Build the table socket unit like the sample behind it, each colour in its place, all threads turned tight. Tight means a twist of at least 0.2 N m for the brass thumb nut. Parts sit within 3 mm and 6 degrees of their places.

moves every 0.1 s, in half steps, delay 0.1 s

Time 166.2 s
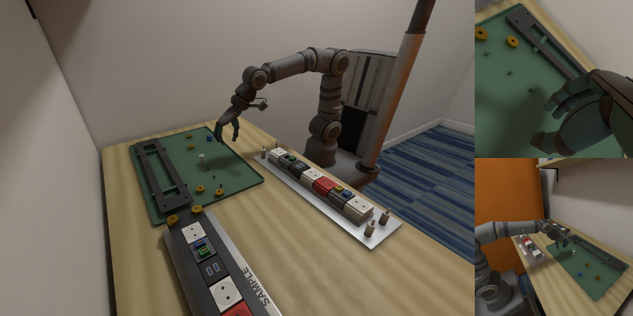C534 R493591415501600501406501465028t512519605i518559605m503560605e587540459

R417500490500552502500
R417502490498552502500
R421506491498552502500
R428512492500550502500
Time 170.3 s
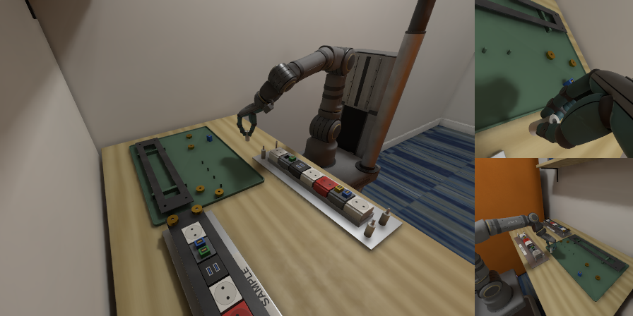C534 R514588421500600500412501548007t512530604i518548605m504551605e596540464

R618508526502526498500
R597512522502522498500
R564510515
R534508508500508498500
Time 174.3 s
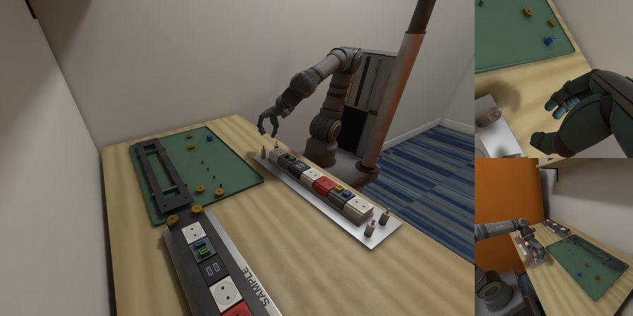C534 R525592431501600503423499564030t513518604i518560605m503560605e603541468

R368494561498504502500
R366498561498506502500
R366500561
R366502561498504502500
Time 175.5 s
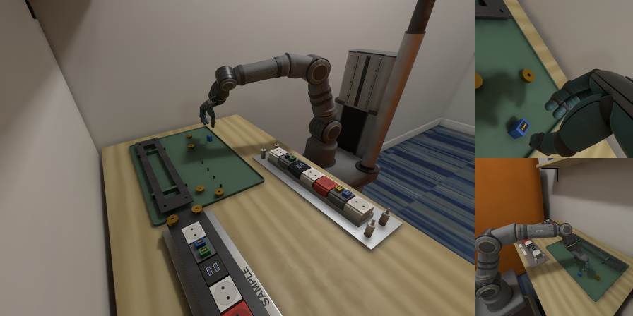C534 R473594455501600500428500569031t513517605i518561605m503561606e571545454

hold
hold
hold
R500518500
R500538500
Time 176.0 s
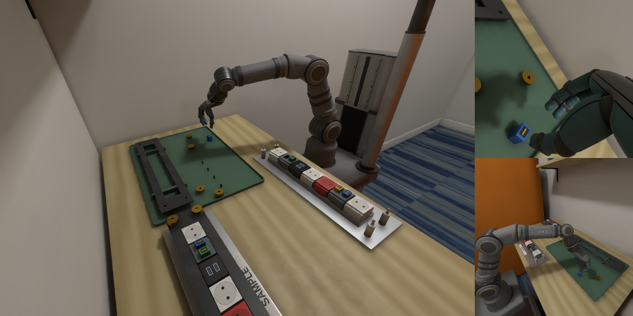C534 R472594455500600500428500569031t513517605i518561605m503561606e570545454

R500552500
R500556500
R500550500
R500542500t500504500i500498500m500497500
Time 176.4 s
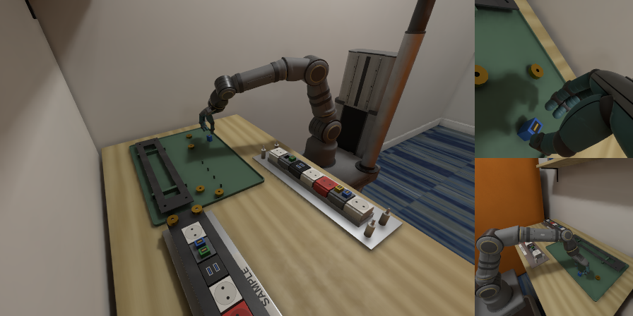C534 R472602455500600500428500569031t513517605i518561605m503561606e569545454

R500530500500500502500t500506500i500496500m500494500
R500520500t500506500i500496500
Rt500506500i500496500m500494500
Rt500505500i500496500m500494500
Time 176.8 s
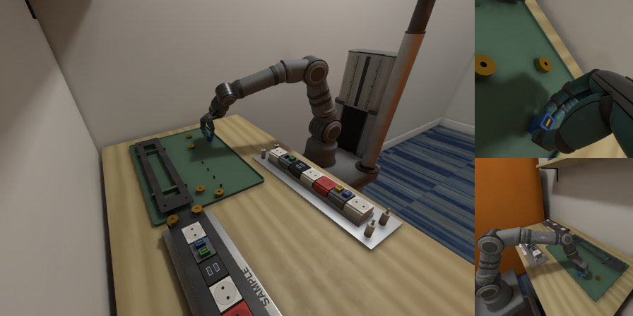C534 R472607455499600500428499569021t513523605i518557605m503556606e569546453

Rt500505500i500496500m500494500
Rt500500499m500500499
Rt500505498i500498499m501498498
Rt500510497i500496499m501497498
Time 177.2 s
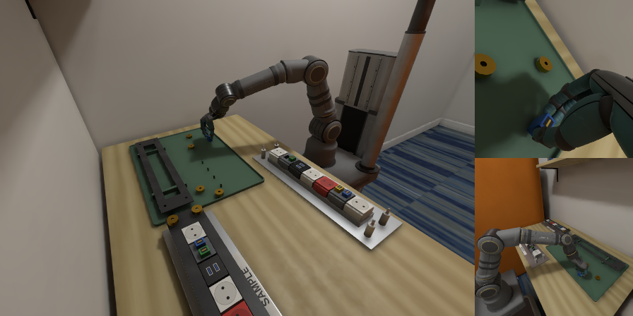C534 R472607455499600500428499569018t513524605i518554605m503553606e569546453

Rt501513496i500495498m500495498
Rt501512497
R500496500i499494498
R500474500500496500500
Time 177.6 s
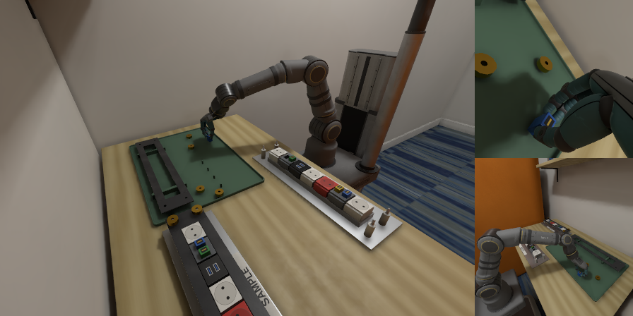C534 R472607455499600500428499569016t513526604i518554605m503553605e569546453

R506446497500490500500
R522426486500478500500
R542420471500466500500
R563430455500458500500
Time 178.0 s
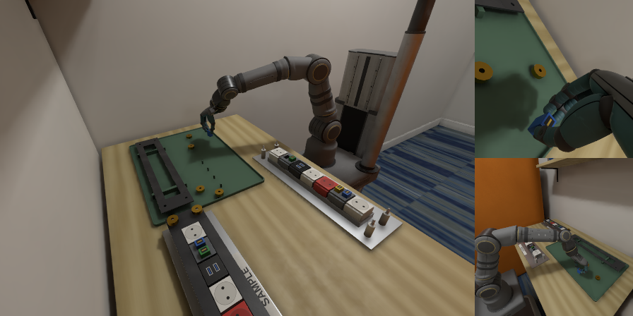C534 R474599454499600500423499564016t513526604i517555605m503553605e571545454

R580446444500454498500
R588464436500452498500
R594478433500452498500
R596488431500452500500
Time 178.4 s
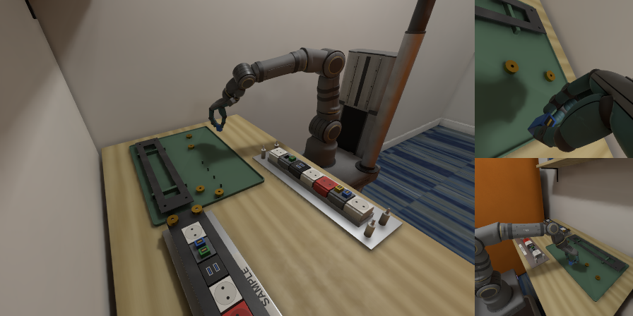C534 R486591445499600500410499543016t513526604i517555605m503553605e584541459

R596494431500452500500
R598496430500452500500
R598498430500452498500
R598500430500452498500
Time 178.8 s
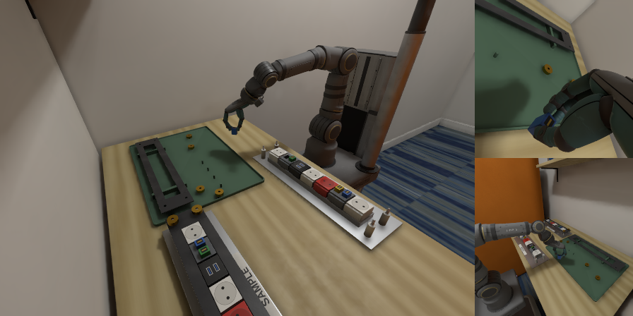C534 R503589432499600500401499514016t513526604i517555605m503553605e600540466

R596500431500452498500e551512548
R596500431500452498500
R596500431500452498500
R596500431500452498500
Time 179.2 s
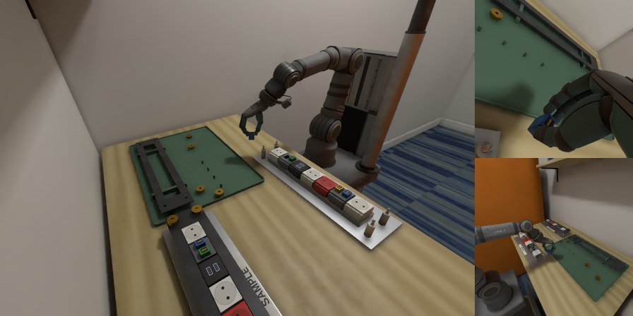C534 R519589421499600500401499488016t513526604i517555605m503553605e608542474

R596500431500452500500
R596500433500452500500
R594502433500454500500t500511497m501495499
R585508439500456498500
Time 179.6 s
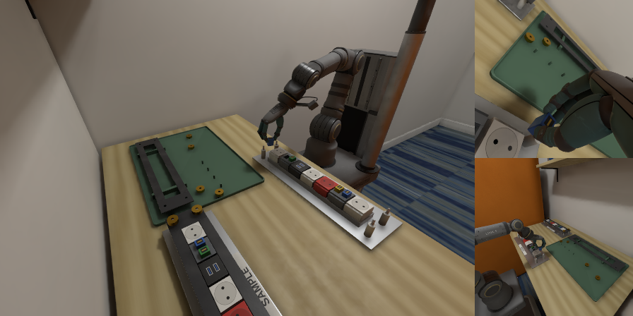C534 R532590411498600500406499465016t513526604i517555605m503553605e611544478

R570516449500462498500
R547514466500474498500
hold
hold
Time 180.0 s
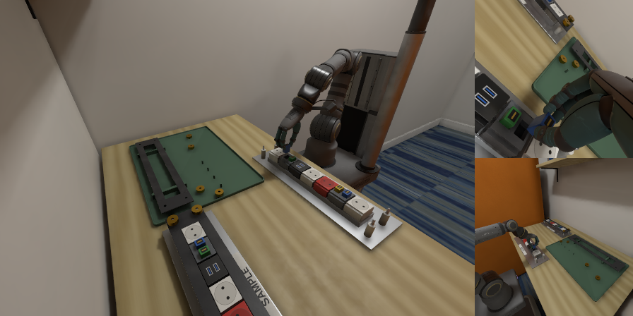C534 R544592403499600500415499448016t513526604i517554605m503553606e612546483

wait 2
R498500500
R498502500498498498500
R496506501497486494500
R496512503494476489500
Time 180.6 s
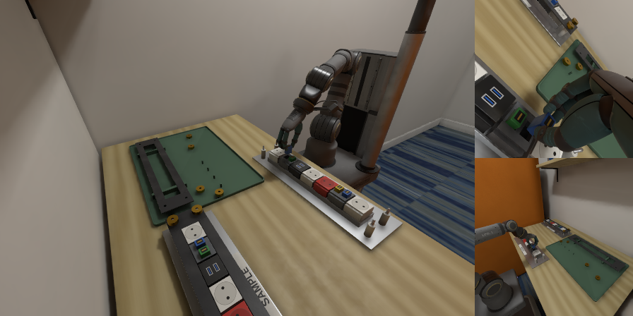C534 R544592403499600500415499447016t513526604i517554605m503553606e611546483

R494518503493478483500
R490520504493486481500
R492518503493494485500
R494514501
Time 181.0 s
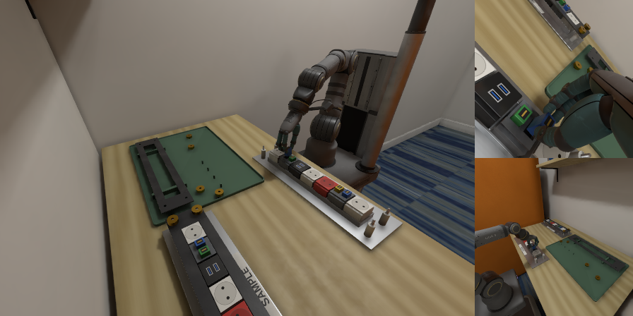C534 R543595403508600496422504438016t513526604i517554605m503553606e608545484

R494508501
R494504501500500498500
R494502501500500500500
R494502501503500504500
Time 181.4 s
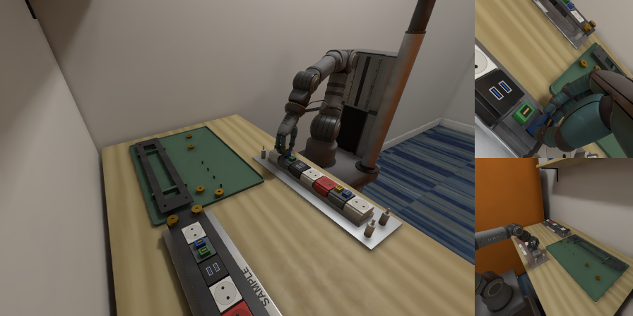C534 R543596404511599495422505437016t513526604i517554605m503553606e607545484

R498502500503500508500
R502504498504500513500
R504504497507500515500
R504506497507500517500
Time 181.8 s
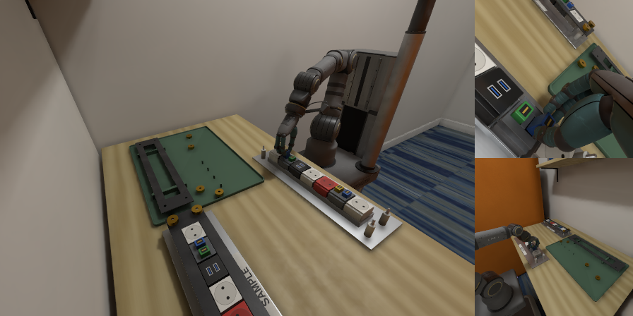C534 R543596404506600497422503437016t513526604i517554605m503553606e608545484

R506506497507500515500
R506508497504500511500
R504512499503500508500
R502514500
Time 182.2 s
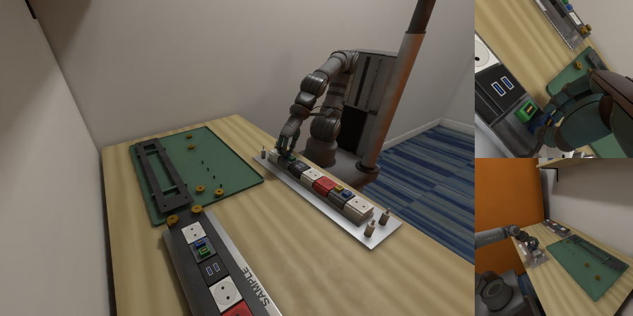C534 R543597403499600500422499437016t513526604i517554605m503553606e610546484

R500512500
hold
hold
hold
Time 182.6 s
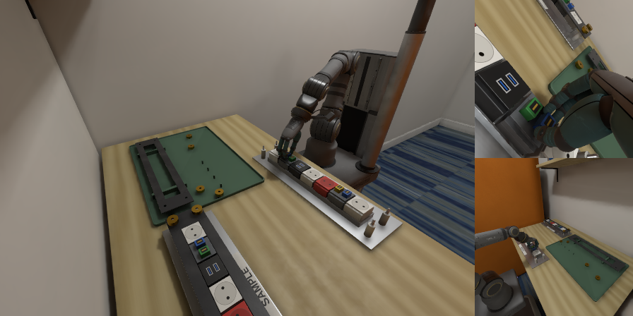C534 R544599403497600501422498437016t513526604i517554605m503553606e611546484

hold
R498498500t499508498i500495499m500496498
Rt500503500i500498500m500499500
Rt500499500i500501500m500501500
R498498500t500499500i500502500m500501500
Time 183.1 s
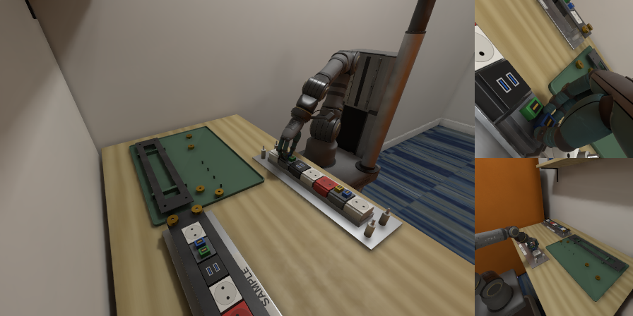C534 R544599403497600501422498437017t513525605i517555605m503554606e611546484

Rt500498500i500502500m500502500
R498494500t500498500i500503500m500503500
R498480500t500496500i500504500m500506500
R498464500i500503500
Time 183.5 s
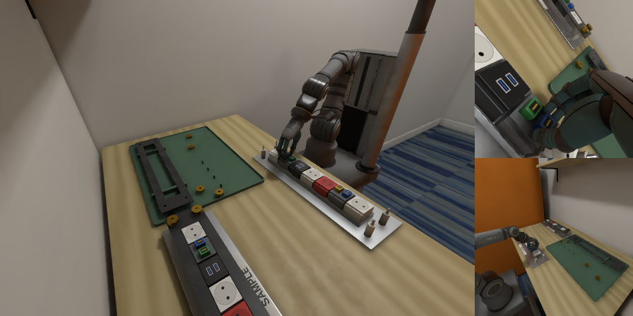C534 R544599403497600501422498437021t513523605i517557605m503556606e611546484

R498448500i500501500m500503499
R498440500m500500499
R498452500
Rt500499500
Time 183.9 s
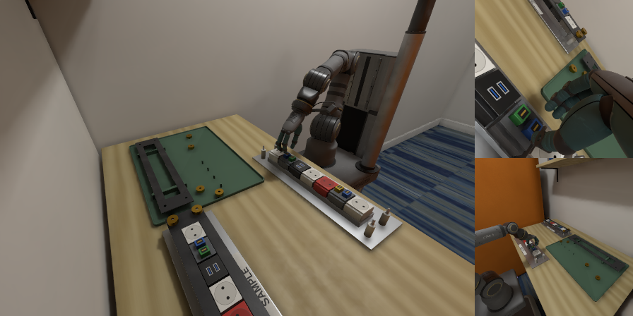C534 R544591403497600501422498437027t513520605i517560605m503560605e611546484

hold
hold
hold
hold
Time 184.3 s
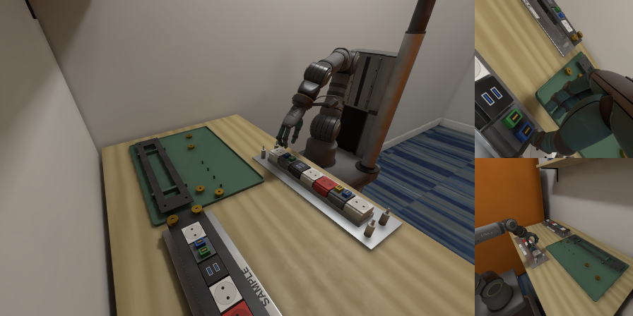C534 R544589403497600501422498437028t512519605i517560605m503560605e611546484

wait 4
B503503500
R498500498 B512512500
B521523500
B526528501
